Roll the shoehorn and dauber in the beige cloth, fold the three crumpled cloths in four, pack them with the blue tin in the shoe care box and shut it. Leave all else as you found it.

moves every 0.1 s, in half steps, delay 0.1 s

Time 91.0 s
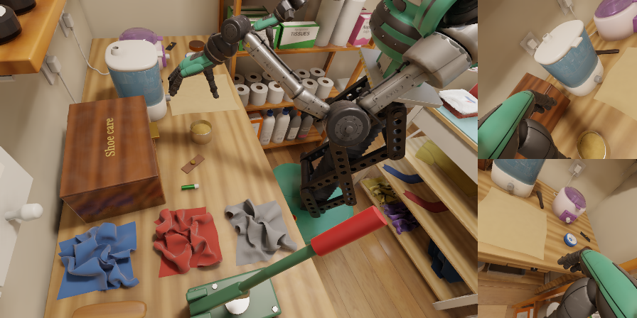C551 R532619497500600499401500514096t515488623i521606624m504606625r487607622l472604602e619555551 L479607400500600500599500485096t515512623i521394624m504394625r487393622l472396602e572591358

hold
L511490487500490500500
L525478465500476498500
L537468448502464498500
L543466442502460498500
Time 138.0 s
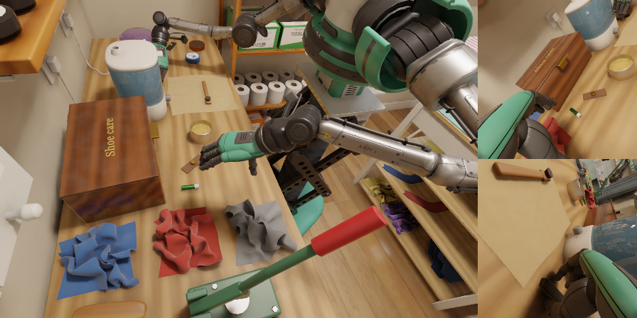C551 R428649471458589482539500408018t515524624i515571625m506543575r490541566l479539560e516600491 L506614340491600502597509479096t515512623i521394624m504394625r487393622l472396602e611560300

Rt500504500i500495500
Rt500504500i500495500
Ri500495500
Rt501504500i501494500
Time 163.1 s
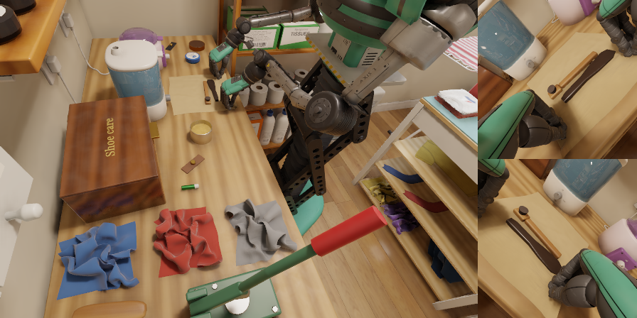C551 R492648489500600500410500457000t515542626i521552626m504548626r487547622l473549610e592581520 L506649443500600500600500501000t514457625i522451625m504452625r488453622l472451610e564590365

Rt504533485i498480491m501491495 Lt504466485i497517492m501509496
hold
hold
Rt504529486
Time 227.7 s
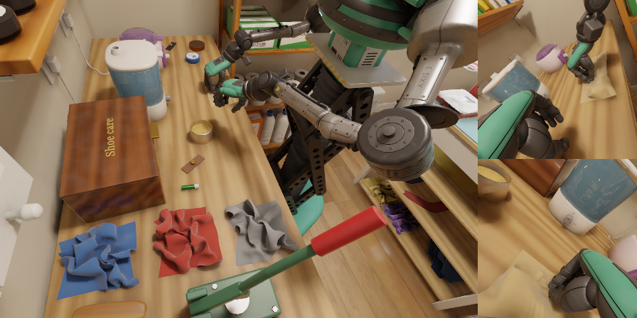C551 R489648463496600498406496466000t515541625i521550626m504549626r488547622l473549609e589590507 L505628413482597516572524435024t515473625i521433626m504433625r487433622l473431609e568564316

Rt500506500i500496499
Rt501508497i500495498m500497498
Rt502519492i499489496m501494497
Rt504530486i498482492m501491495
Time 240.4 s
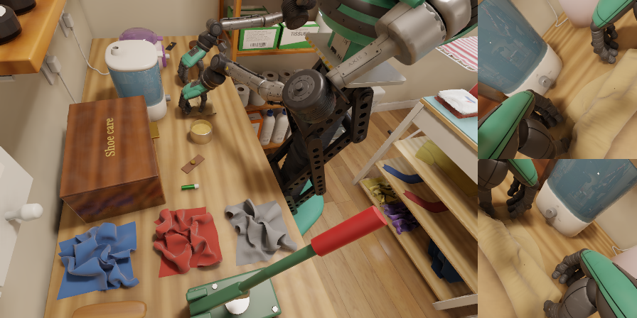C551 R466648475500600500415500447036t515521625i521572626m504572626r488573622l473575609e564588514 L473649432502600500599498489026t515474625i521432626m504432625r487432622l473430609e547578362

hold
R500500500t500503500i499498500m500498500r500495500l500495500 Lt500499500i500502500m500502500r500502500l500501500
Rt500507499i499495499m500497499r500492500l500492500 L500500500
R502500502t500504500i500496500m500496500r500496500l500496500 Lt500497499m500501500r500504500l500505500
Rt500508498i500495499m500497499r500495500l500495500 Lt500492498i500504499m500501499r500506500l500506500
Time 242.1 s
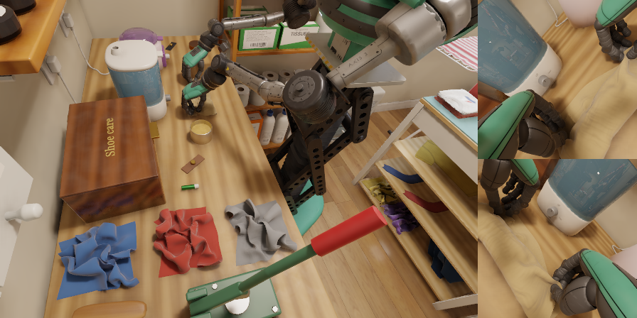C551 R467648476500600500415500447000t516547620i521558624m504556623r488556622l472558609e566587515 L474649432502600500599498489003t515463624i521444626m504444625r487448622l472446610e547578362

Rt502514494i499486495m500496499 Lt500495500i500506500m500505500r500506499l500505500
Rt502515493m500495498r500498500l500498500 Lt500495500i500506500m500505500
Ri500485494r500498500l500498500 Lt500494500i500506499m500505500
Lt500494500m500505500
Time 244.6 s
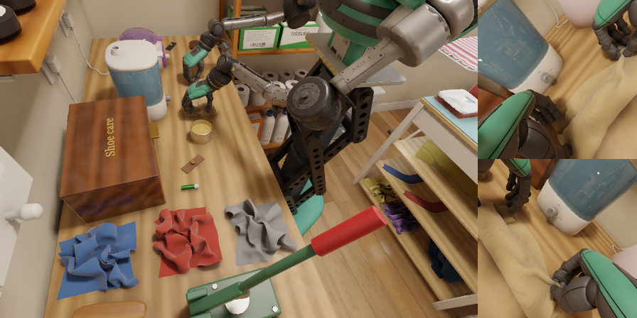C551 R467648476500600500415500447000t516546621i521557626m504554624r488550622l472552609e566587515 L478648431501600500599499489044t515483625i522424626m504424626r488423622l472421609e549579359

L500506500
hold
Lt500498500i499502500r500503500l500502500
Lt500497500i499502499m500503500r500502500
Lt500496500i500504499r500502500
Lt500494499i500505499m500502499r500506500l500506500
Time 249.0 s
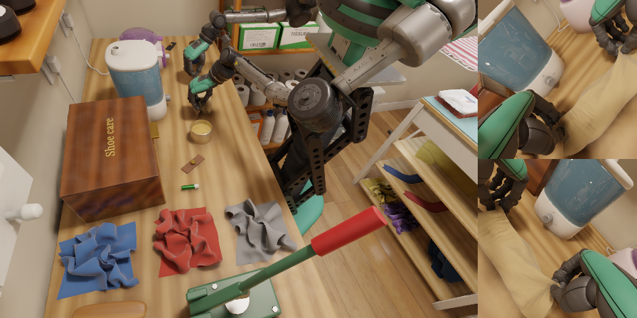C551 R469641476500600500415500447000t516546621i521557626m504554624r488550622l472552609e568587517 L480642431501600500599500489000t515456622i522444626m505446624r488450622l472448610e549578356

hold
hold
hold
L500502500t502483492i498514494m500503498r499498500l500498500
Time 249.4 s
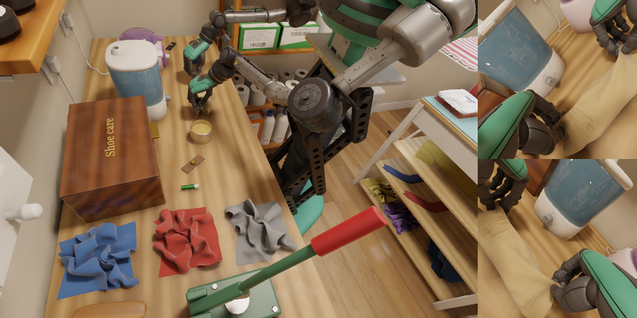C551 R469641476500600500415500447000t516546621i521557626m504554624r488550622l472552609e568587517 L480642431501600500599499489000t515456622i522444626m505446624r488450622l472448610e549578356

L498504500t501498498i499503497m500495500r499491501l499494500
L498506500t500516502i499490499m500486501r500483501l500482500
L498504500t500522503i499485500m500484502r500480500l500482500
Lt500523503i499484501m500487501r501487499l501486500
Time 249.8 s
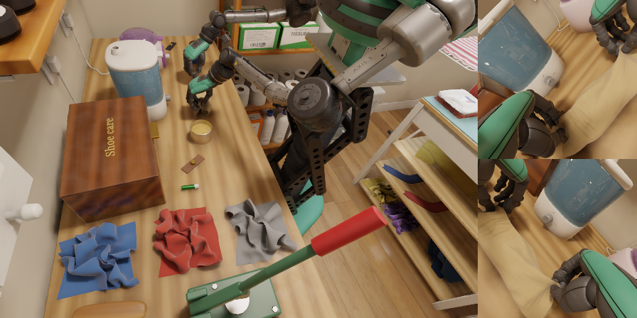C551 R469641476500600500415500447000t516546621i521557626m504554624r488550622l472552609e568587517 L479643431501600500599499489017t516467623i521436625m504434625r487435622l472433610e549578356

Lt499511501i500492500m500495500l501493499
Li500498500
Li500501500r500499500
hold
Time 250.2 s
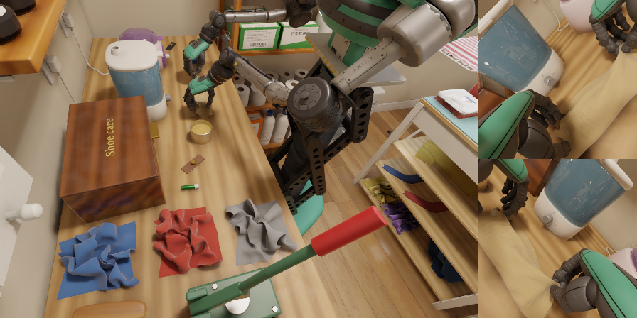C551 R469641476500600500415500447000t516546621i521557626m504554624r488550622l472552609e568587517 L479643431501600500599499489035t515478624i521429625m504428625r488428622l473426609e549578356

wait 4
L498506498
L496514498
L496518498
L498516498
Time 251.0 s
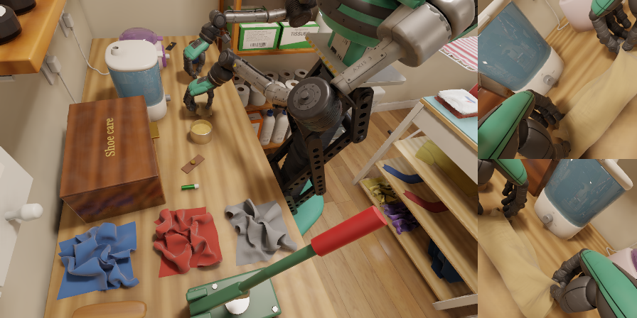C551 R469641476500600500415500447000t516546621i521557626m504554624r488550622l472552609e568587517 L479645431501600500599499489035t515478624i521429625m504428625r488428622l473426609e549579357

hold
L500502500
hold
Lt500495500i500505500m500504500r500505500l500506500
hold
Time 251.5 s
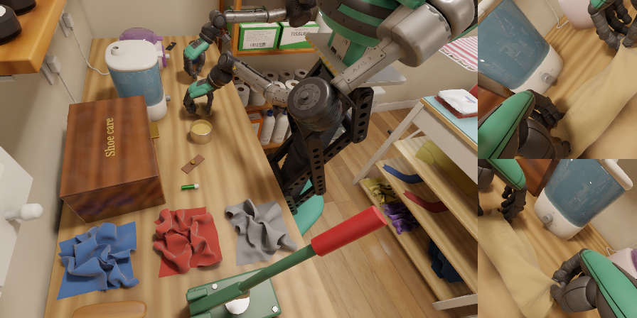C551 R469641476500600500415500447000t516546621i521557626m504554624r488550622l472552609e568587517 L479646431501600500599499489033t515477624i521430625m504429625r488429622l472427609e549579357

Lt500495500i500505500m500504500r500505500
Lt500496500i500503500m500504500r500503500l500503500
Lt501490498i500505499m500502500r500505500l500505500
Lt502480494i500511497m500505499r500505500l500505500
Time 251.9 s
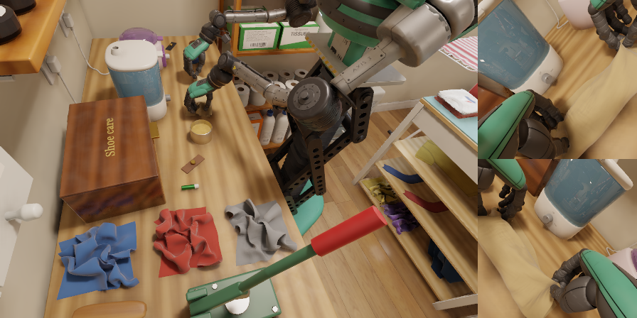C551 R469641476500600500415500447000t516546621i521557626m504554624r488550622l472552609e568587517 L478646431501600500599499489020t515470624i521436625m504434625r488435622l472434609e549579357

L500500500t502477492i500513496m500506498r500505500l500505500
Lt501487496i500508498r500504500
Lt501489495i499508497m500505498r500503500l500503500
Lt502488495i499510497m500504499r500503500l500503500
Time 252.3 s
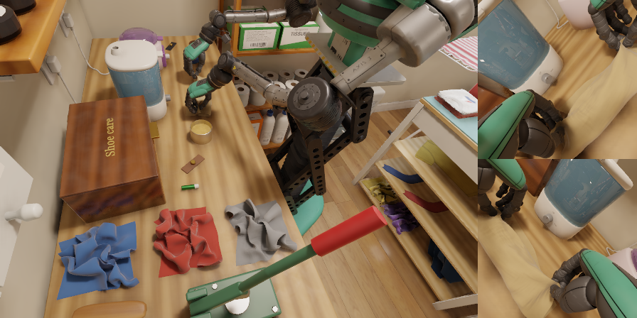C551 R469641476500600500415500447000t516546621i521557626m504554624r488550622l472552609e568587517 L478646431501600500599499489000t516456620i521442624m504440623r488441622l472439609e549579357

Lt502487494m500504499
Li500512496m500503500r500502500l500502500
Lt503486494i499513496m500503500r500503500l500502500
Ll500502500
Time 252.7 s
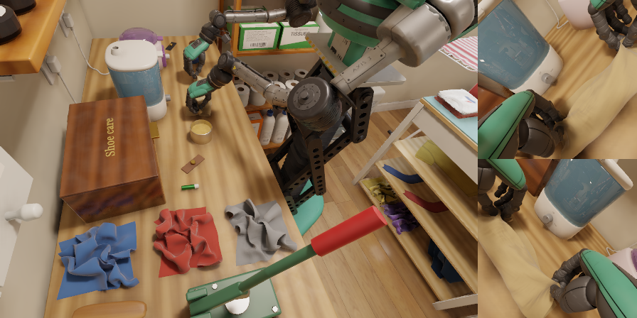C551 R469641476500600500415500447000t516546621i521557626m504554624r488550622l472552609e568587517 L478646431501600500599499489000t515454620i521443625m504443623r488443622l472442609e549579357

Lt503486494i499514495m500504499r500503500l500502500
Lt503484493m500504499l500503500
Li499515494r500502500
Lm500504499
Lt503484492i499516494r500502500l500501500
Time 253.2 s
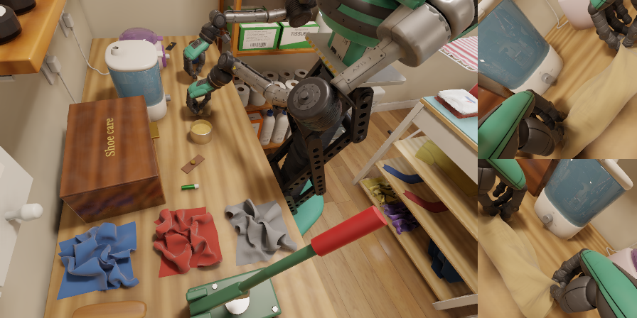C551 R469641476500600500415500447000t516546621i521557626m504554624r488550622l472552609e568587517 L478646431501600500599499489000t515454621i521443625m504445624r488448622l472445609e549579357

Lm500504498
Lt503483492m500505498l500501500
hold
Li498516494
Lr500501500l500501500
Lm501505498
Lt503482491i498517493
hold
R500496500 L504492500
R502492502 L508482501
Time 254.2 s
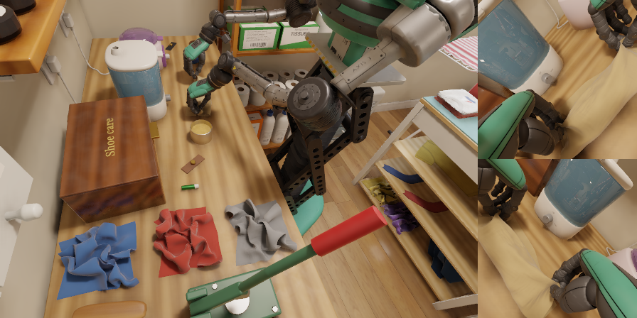C551 R469641476500600500415500447000t516546621i521557626m504554624r488550622l472552609e568587517 L478646431501600500599499489000t515454621i520443626m504446624r488449622l472447609e549579357

R504488502 L512476503e497494488
R506488501 L512476501
R506488501 L512476501
R506488501 L514478503
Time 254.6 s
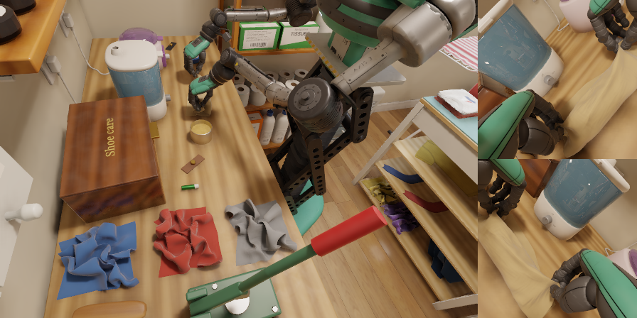C551 R470639477500600500415500447000t516546621i521557626m504554624r488550622l472552609e568586518 L481642431500600500599500489000t514454621i520443626m504446624r488449622l472447609e549578355

R508488503 L516478502
R515488505 L518482502
R517486506 L520482504
R519486508 L521484506
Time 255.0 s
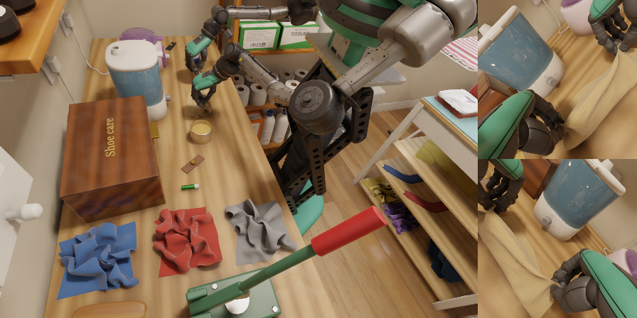C551 R472636477500600500415500447000t516546621i521557626m504554624r488550622l472552609e571585519 L484638431500600500599500489000t514454621i520443626m504446624r488449622l472447609e550578353

R519486508 L520482504
R519486506 L520484504498500500500
R511490505 L514488503
hold
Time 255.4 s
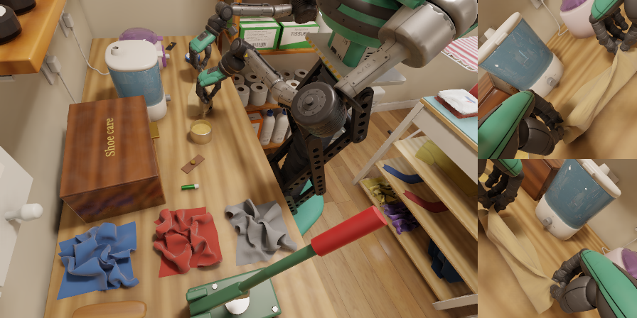C551 R475634479500600500415500447000t516546621i521557626m504554624r488550622l472552609e574584521 L488634432500600500599500489000t514454621i520443626m504446624r488449622l472447609e551579352

R500500500
hold
hold
hold
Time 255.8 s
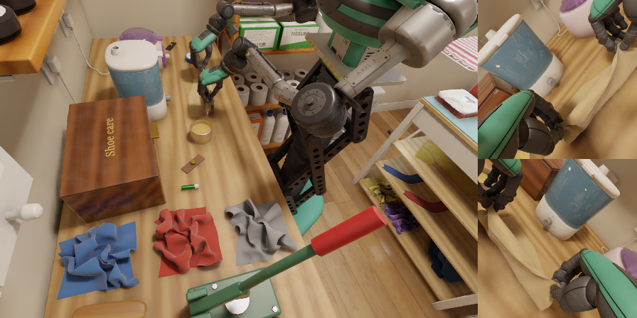C551 R475634479500600500415500447000t516546621i521557626m504554624r488550622l472552609e574584521 L488634432500600499599500489000t514454621i520443626m504446624r488449622l472447609e551579352

hold
hold
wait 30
R510498503 L510498501
R519498506 L518496504
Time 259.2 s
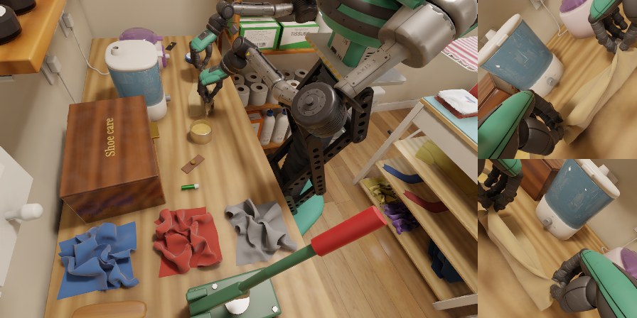C551 R475634479500600500415500447000t516546621i521557626m504554624r488550622l472552609e574584521 L488634432500600499599500489000t514454621i520443626m504446624r488449622l472447609e551579352

R525498510 L527496505
R525498510 L527498505
R525498510 L527498505e503502494
R523498508 L525498506
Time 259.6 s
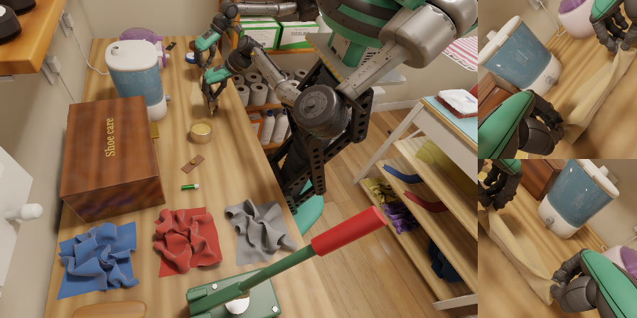C551 R480633481500600500415500447000t516546621i521557626m504554624r488550622l472552609e579582523 L493634433500600500599500489000t514454621i520443626m504446624r488449622l472447609e552580351

R523504508502502498500 L522502504500500496500
R523508508502502496500 L523510506499500492500
R523512508503500494500 L523514506499500490500
R523512508503500494500 L523514506499500490500
